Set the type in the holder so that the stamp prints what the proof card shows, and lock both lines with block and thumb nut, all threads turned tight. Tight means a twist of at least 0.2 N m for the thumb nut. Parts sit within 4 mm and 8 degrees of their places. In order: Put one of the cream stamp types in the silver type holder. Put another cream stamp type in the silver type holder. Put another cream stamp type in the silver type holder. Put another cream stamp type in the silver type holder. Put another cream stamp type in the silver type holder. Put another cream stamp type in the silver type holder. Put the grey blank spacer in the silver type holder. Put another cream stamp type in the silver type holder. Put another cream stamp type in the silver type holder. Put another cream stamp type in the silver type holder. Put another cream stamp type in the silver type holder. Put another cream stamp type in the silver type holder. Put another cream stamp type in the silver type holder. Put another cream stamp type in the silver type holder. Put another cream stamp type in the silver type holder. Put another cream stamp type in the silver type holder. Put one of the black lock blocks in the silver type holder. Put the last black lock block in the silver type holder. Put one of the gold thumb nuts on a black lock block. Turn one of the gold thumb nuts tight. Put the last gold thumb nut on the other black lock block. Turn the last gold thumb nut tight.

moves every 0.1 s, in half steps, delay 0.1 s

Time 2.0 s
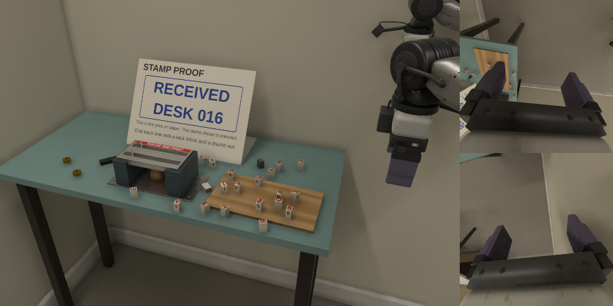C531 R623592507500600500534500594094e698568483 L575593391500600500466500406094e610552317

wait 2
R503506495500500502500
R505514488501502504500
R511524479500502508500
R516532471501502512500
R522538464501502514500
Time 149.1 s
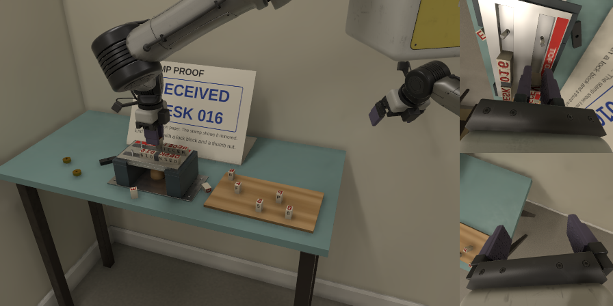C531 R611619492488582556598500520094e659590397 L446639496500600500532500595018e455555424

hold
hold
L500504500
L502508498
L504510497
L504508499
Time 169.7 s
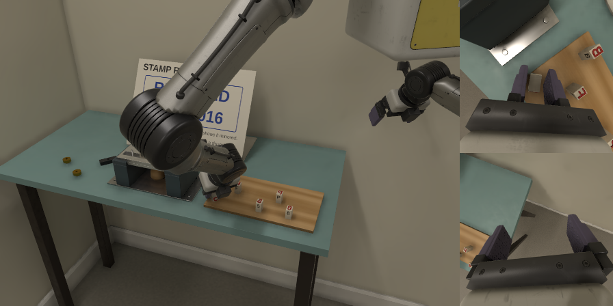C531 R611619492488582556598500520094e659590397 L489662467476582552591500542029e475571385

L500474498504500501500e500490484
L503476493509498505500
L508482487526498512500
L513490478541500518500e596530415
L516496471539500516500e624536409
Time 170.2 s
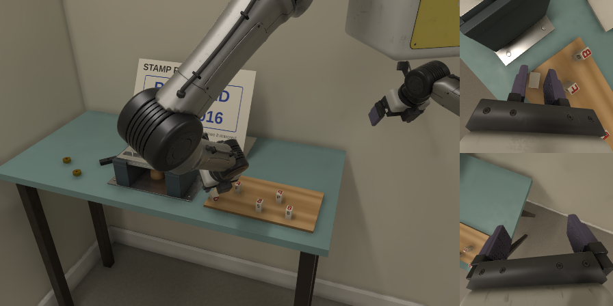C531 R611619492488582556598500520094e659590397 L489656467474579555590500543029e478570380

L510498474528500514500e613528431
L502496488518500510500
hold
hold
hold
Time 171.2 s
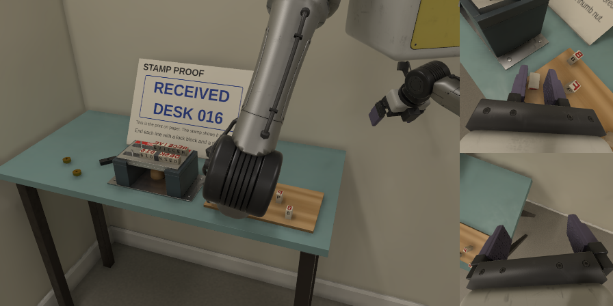C531 R611619492488582556598500520094e659590397 L490658465462549579590500543029e508581367

L496514501502500502485
L500506500500500500500
hold
hold
hold
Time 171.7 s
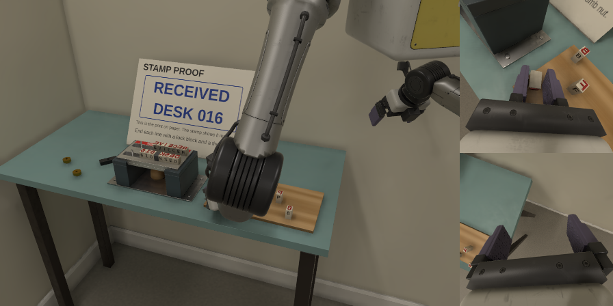C531 R611619492488582556598500520094e659590397 L490661465462547580590500543021e508583369

hold
L500496500
L498486500500498500495
L494472501498494498500
L484460502493486495500
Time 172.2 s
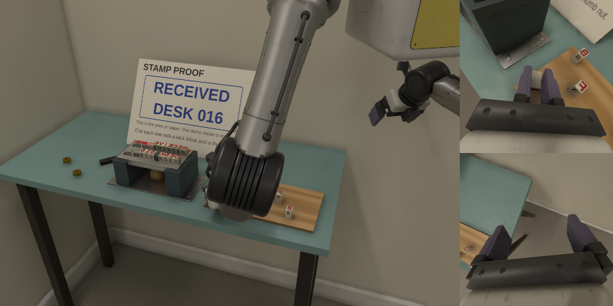C531 R611619492488582556598500520094e659590397 L489660465461547579590500544018e508583369

L474456504489478494500
L470454504487474492500e451480499
L468454505484472490500e419472512
L452448505479460483500e407472526
L440440507474444474500e417480537
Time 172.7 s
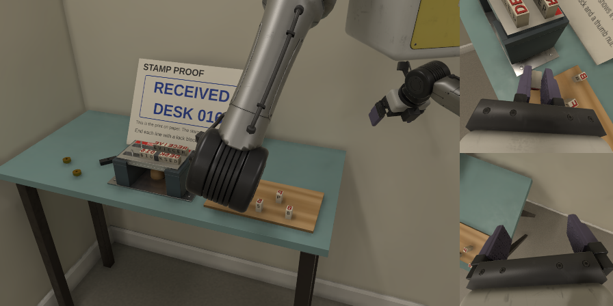C531 R611619492488582556598500520094e659590397 L483649466451557566580499560018e501578367

L433432510471434466500e436492546
L423428510471424456500e452504558
L415426511474412445500e463516574
L411444515483406438500e477530586
L412466521490404435500e490538595
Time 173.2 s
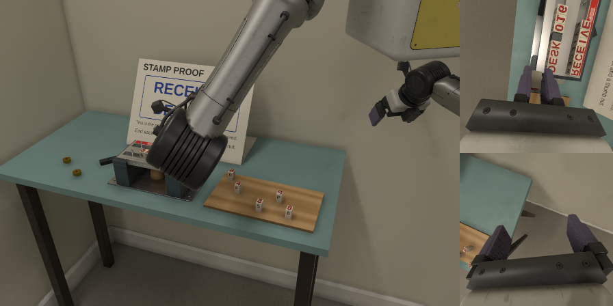C531 R611619492488582556598500520094e659590397 L463631468454588513524499597018e486577379

L416490523503404437500e502538597
L415500527513404437500e506532596
L415514529526404442500
L414522533534404446500
L414534535542408455500
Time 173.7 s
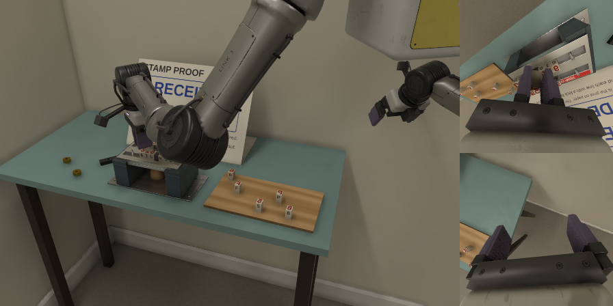C531 R611619492488582556598500520094e659590397 L441630475506600505442499582018e485585403

L414544535543414465500
L429550527537430476500
L450544520528450488500
L473532508516472496500
L490518501
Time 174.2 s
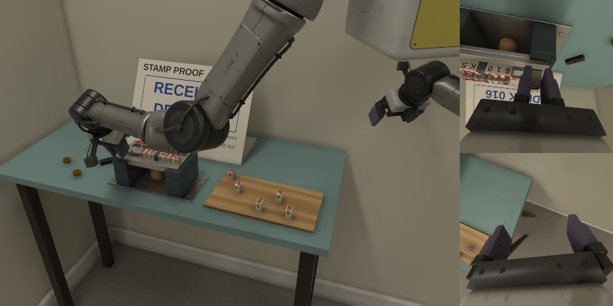C531 R611619492488582556598500520094e659590397 L424640482517588544406501534018e486587419

L496506499
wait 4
L500500500500500500511
hold
hold
hold
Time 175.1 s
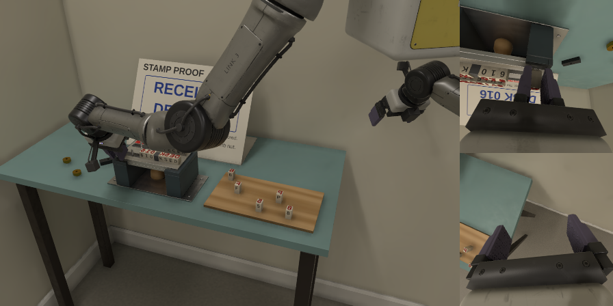C531 R611619492488582556598500520094e659590397 L424641482515588545405500532018e486587420

hold
hold
L500498500
L500484500
L500468500498500500500e503504495
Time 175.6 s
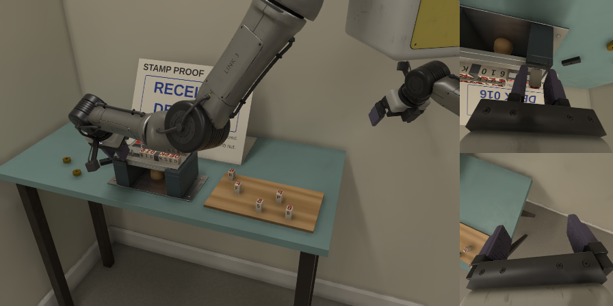C531 R611619492488582556598500520094e659590397 L424641482515588545405500532029e486587420

L501444504488500504500e499500496
L504434512477500508500
L506454523454500517500
L511488531436500522500
L510516527444500518500
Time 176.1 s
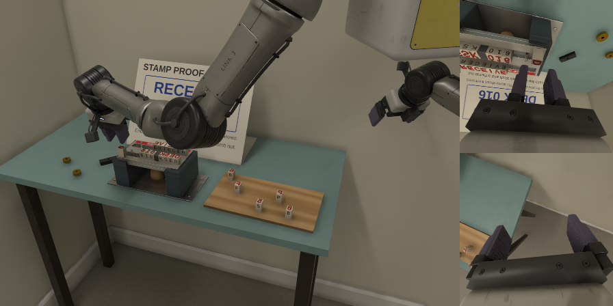C531 R611619492488582556598500520094e659590397 L425629485507597523405500532029e484586420

L504528516465500511500
L500522502482500505500
L500508500
hold
hold
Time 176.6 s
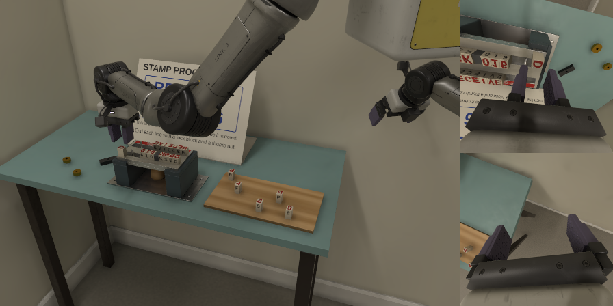C531 R611619492488582556598500520094e659590397 L426633488500600500405500532029e481583428

hold
hold
hold
L502502500
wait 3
L498506500500496500500
L498512500500492500500
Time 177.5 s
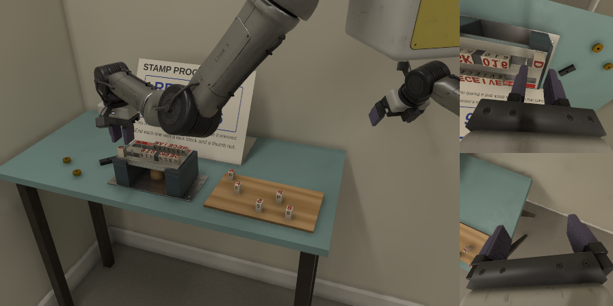C531 R611619492488582556598500520094e659590397 L426634488500600500405500532029e481584428

L500526500
L500532502
L502528500
L500514500500500502485
hold
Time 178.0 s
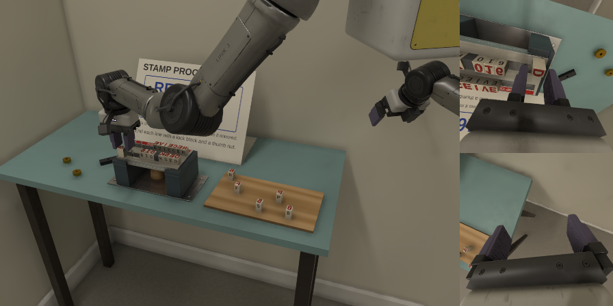C531 R611619492488582556598500520094e659590397 L426639488500600500404500528029e482584430

hold
hold
hold
hold
L500498500
L500488502500500500495
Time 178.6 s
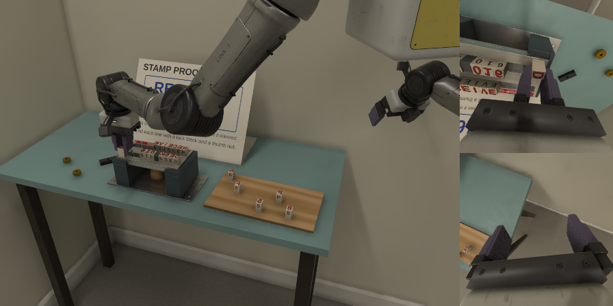C531 R611619492488582556598500520094e659590397 L426640488500600500404500528019e482584429

L500476502500498500500
L502464502500494500500
L504460501500484498500
L511472508500462498500
L518488515500436500500e533518529
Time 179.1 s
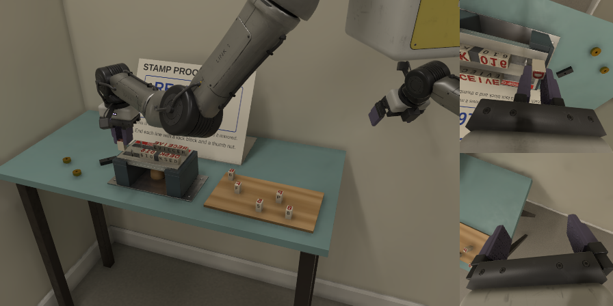C531 R611619492488582556598500520094e659590397 L426633488500600500403500523018e482584428

L530500522500414500500
L534502523500402500500
L532500524500396500500
L532502524500394500500
L532512524500398500500
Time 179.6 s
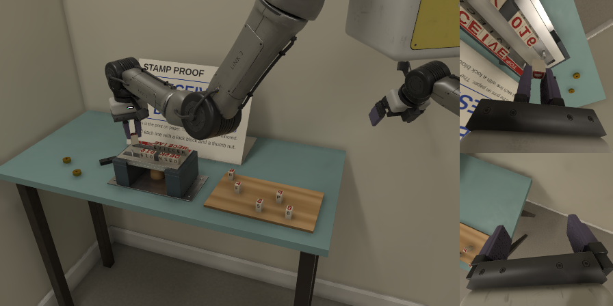C531 R611619492488582556598500520094e659590397 L433632493500600500413500451018e493589438

L530524522498408500500
L522530515498430500500
L514528510500456500500
L507518503500478500500
hold
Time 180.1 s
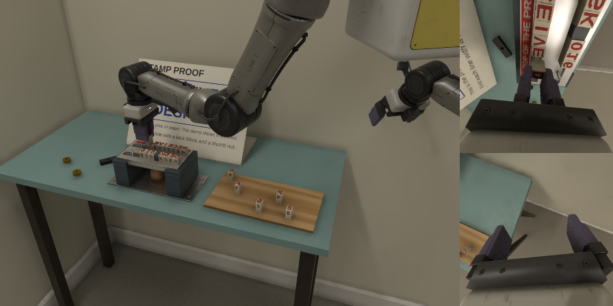C531 R611619492488582556598500520094e659590397 L439637498500600500463500407018e503591447

hold
hold
hold
L500506500
L502510502
L504510501500502500500
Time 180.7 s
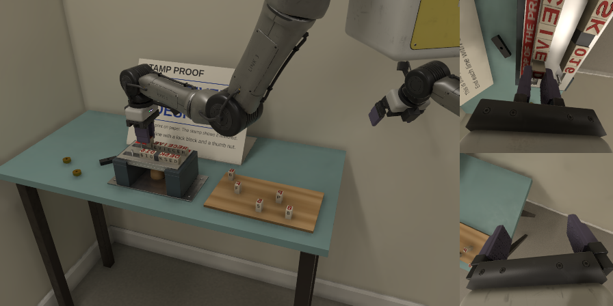C531 R611619492488582556598500520094e659590397 L439638498500600500468500405018e504591448

L504508499
L502508498
L500506500
L500504500
hold
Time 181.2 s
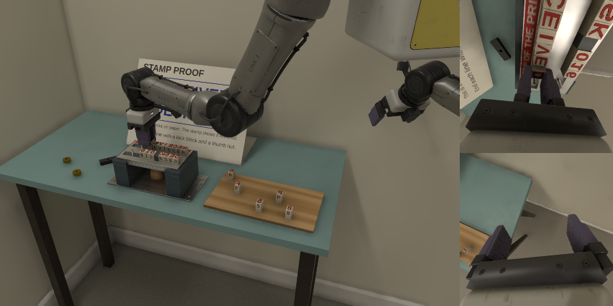C531 R611619492488582556598500520094e659590397 L440641498500600500467500405018e504591447

L500500500
hold
L502502500
L504504499
L506506499
L506506499
L506506499500500500511
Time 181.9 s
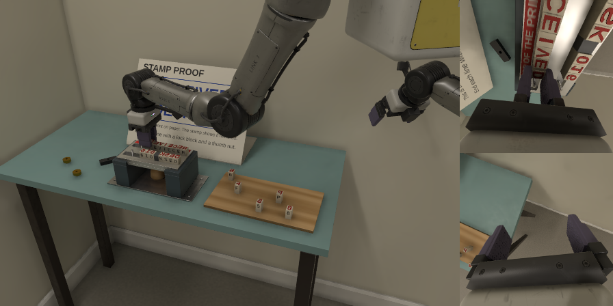C531 R611619492488582556598500520094e659590397 L441642498500600500467500406018e505592447

L504504499
hold
hold
hold
hold
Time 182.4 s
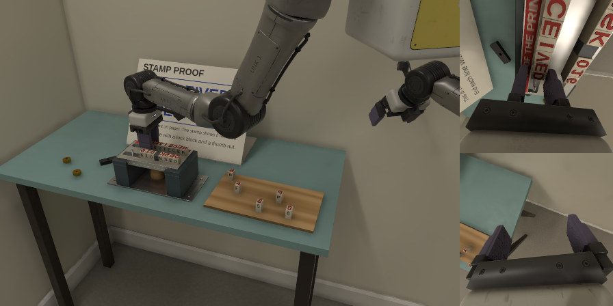C531 R611619492488582556598500520094e659590397 L441642498500600500467500406029e505592447

L498496498
L500476500
L500454500
L500442500
L498440500
L500438500
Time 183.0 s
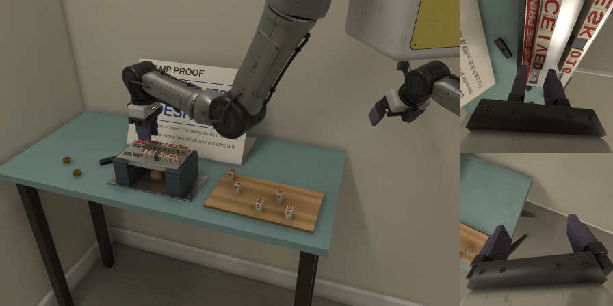C531 R611619492488582556598500520094e659590397 L441635497500600500467500406029e506592447

L500442500
L500464500
hold
hold
L500500500
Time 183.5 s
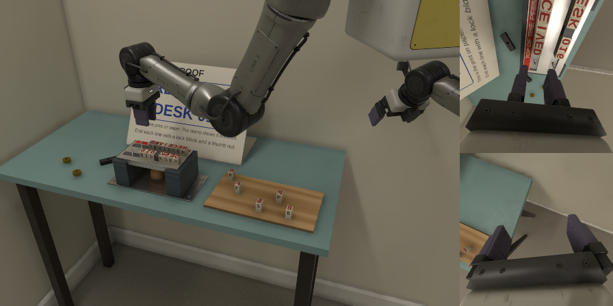C531 R611619492488582556598500520094e659590397 L441624497500600500467500406029e505591448

hold
hold
hold
L498498500
hold
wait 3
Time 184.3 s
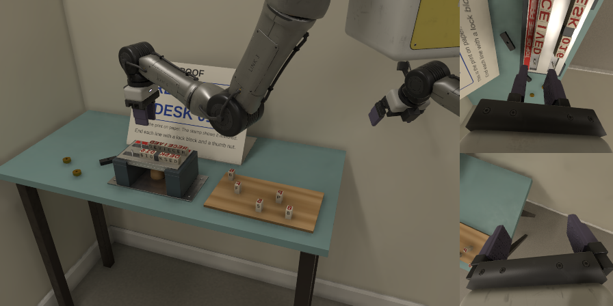C531 R611619492488582556598500520094e659590397 L441623497500600500467500406029e505591448

B502505500
B507514500
R496500499 B515525500
L492496503 B521535500
B525543499
B529550499
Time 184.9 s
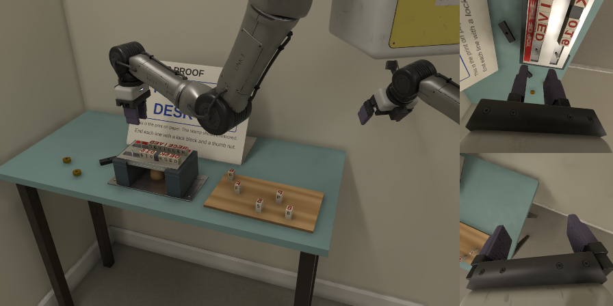C531 R602619495488582556598500520094e650590400 L432624501500600500467500406029e495591451

B533556499
B534559499
B535560499
B535559499
B533557499
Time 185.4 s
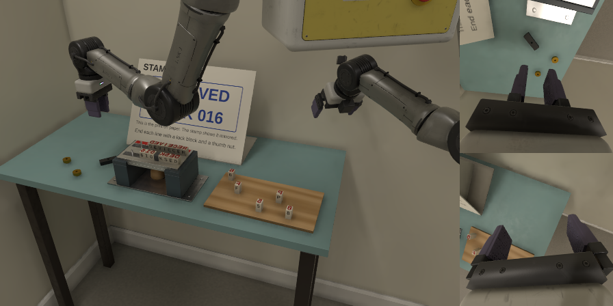C531 R570619505488582556598500520094e618590410 L400623511500600500467500406029e464591462

B531554499
B527547499
B523540500
B518531500
B512521500
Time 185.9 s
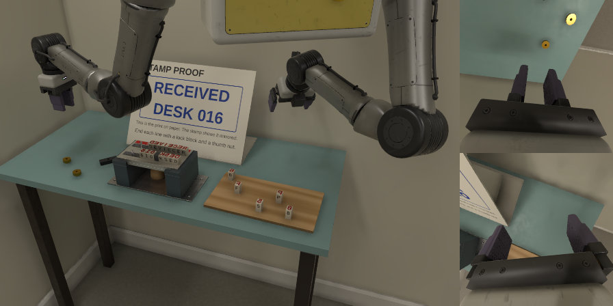C531 R542619515489582556598500520094e590590420 L372623522500600500467500406029e435591472

B506511500
hold
hold
hold
hold
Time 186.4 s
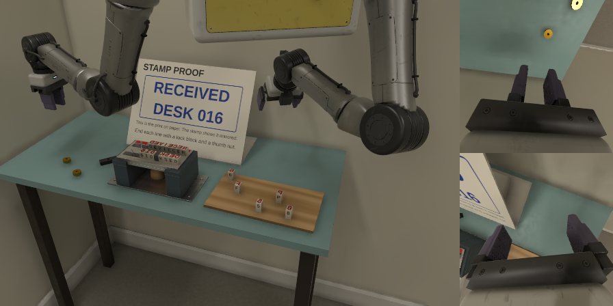C531 R536619517489582556598500520094e583590422 L366624524500600500467500406029e429591474

hold
hold
hold
L508500499500516500500
L519500495500536500500
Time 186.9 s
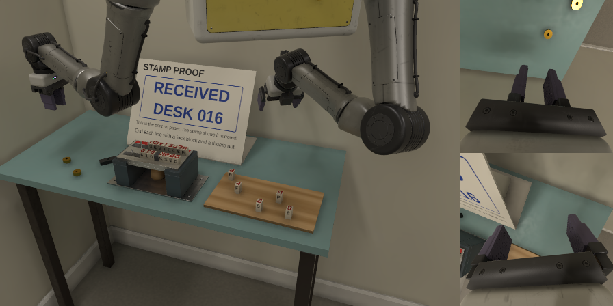C531 R536619517489582556598500520094e583590422 L366624524500600500466500406029e429591474

L537500490500566500500
L552502486500592500500
L560508485500608500500
L564520482500614498500
L566546484500618498500
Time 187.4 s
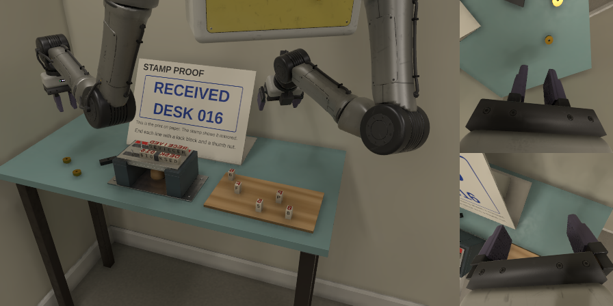C531 R536619517489582556598500520094e583590422 L377624521499600500412499452029e429595461

L566574484500618498500
L566596484500618500500
L564606482502618500500e486496437
L562608482502614498500e487494453
L560602485500606498500e485492468
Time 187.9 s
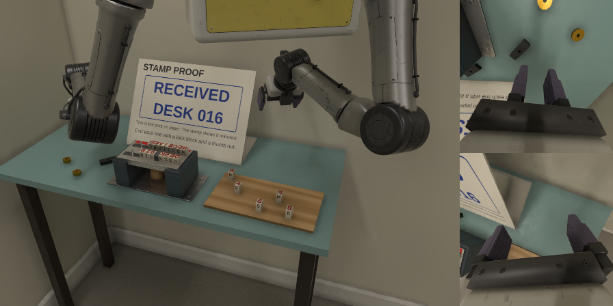C531 R536619517489582556598500520094e583590422 L394645516500600500414500552029e426595442

L545578489500582500500e487494482
L529550491502554500500
L512524496502526500500
hold
hold
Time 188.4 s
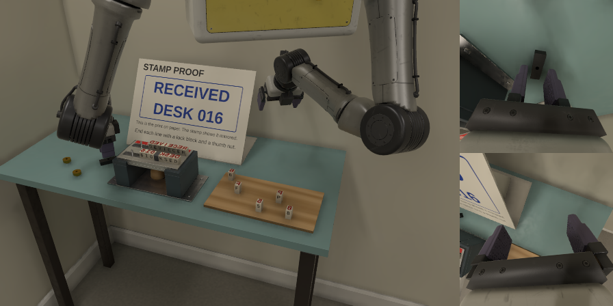C531 R536619517489582556598500520094e583590422 L403660514500600500453500588029e423594437

hold
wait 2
L502500502
L503500504
hold
hold
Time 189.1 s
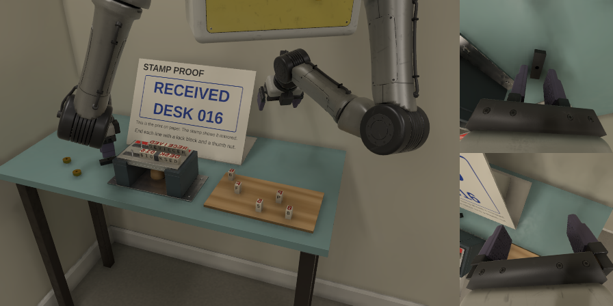C531 R536619517489582556598500520094e583590422 L403660514500600500453500588029e423594438

hold
L498506498
L496514499
L498526498
L500534500498502500500
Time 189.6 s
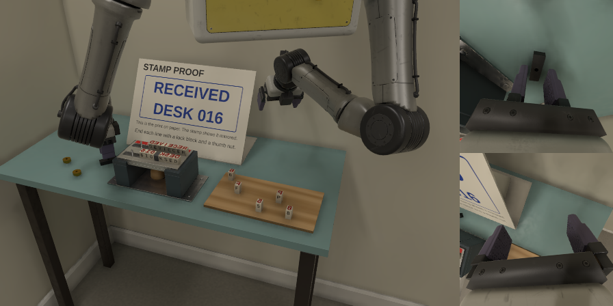C531 R536619517489582556598500520094e583590422 L402662514500600500452500588029e423594438

L500526500
L500514500500500500484
hold
hold
hold
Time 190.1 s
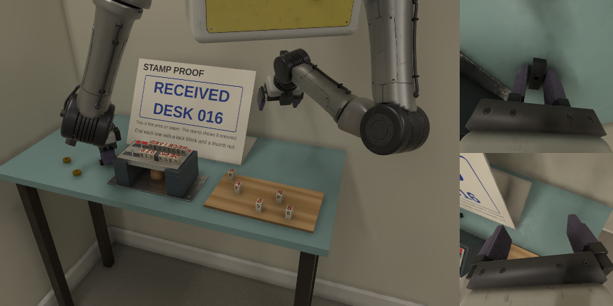C531 R536619517489582556598500520094e583590422 L403667514500600500453500588029e424595440

hold
hold
L500498500
L500488500500500500493
L500474500500502500504
L504450497500504500500
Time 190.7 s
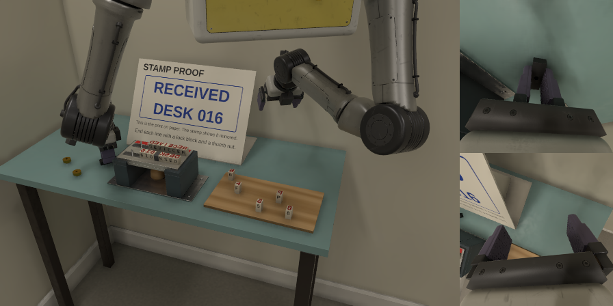C531 R536619517489582556598500520094e583590422 L403666514500600500453500588019e424594440

L511430494500510500500
L534414485500526500500
L558408473500542500500e482486448
L587408460500562498500e481482442
L602416454498572498500
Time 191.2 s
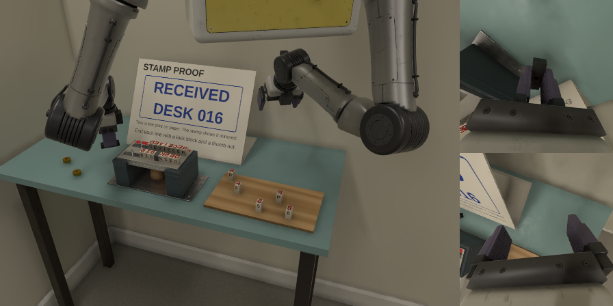C531 R536619517489582556598500520094e583590422 L409648511499600500469500595019e420592431

L604438451498576500500
L594464457500570498500
L570494467500552498500
L545512479500532498500
L521514491500516498500
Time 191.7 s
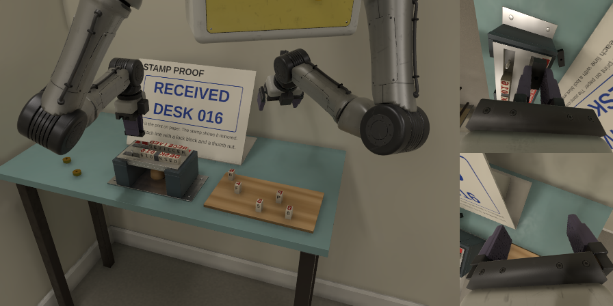C531 R536619517489582556598500520094e583590422 L432635501499600500526500597019e414587421

L508506497
hold
hold
hold
L500504500e508504499
L500508500
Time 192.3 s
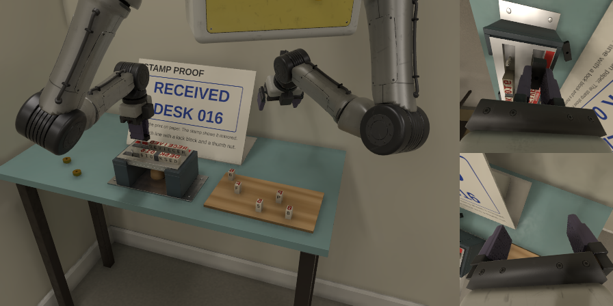C531 R536619517489582556598500520094e583590422 L435636499500600500533500594019e414586420

L502512498
L500512498
L500512500
L500512500
L500512500
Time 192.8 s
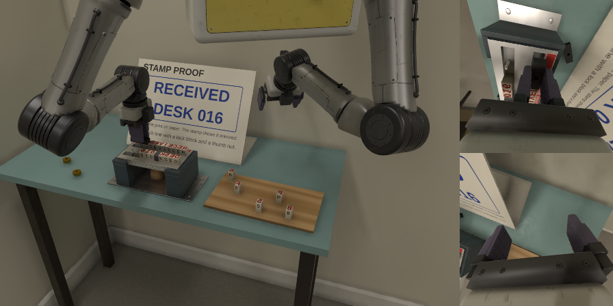C531 R536619517489582556598500520094e583590422 L435639499500600500533500595019e415587420

L500512500
L500512500
L500510500
L500508500
hold
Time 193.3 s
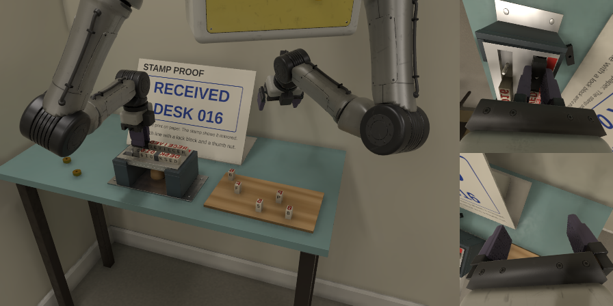C531 R536619517489582556598500520094e583590422 L435642499500600500533500594019e416587420

L500502500
L500502502
hold
L500502500
L500502500
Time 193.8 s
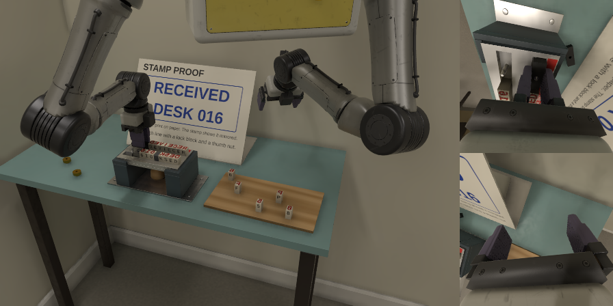C531 R536619517489582556598500520094e583590422 L435643499500600500533500594019e416588420

hold
L500502500
hold
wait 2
L500504500
L500508500500500502510
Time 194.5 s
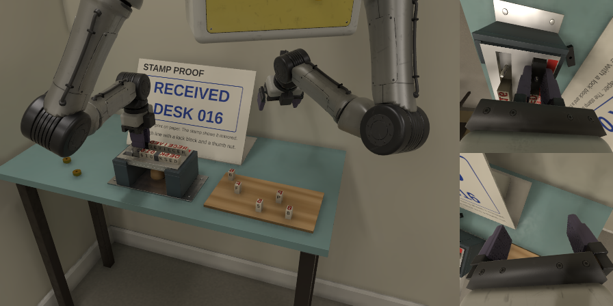C531 R536619517489582556598500520094e583590422 L435644499500600500533500594019e416588420

hold
L500502500500500500500
hold
hold
hold
